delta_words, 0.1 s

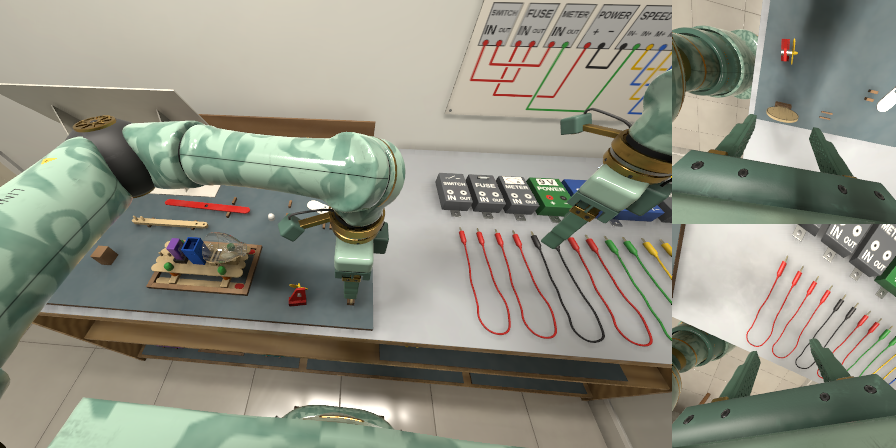R 363 323 249, 1 100 0, 79 0 61, 69. L 26 388 209, 1 100 0, 8 0 100, 75. Base. Camera 514, 0 78 62, 100 0 0

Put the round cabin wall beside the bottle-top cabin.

R right 0 L left 1 down 2 tipaway 0 B500500500
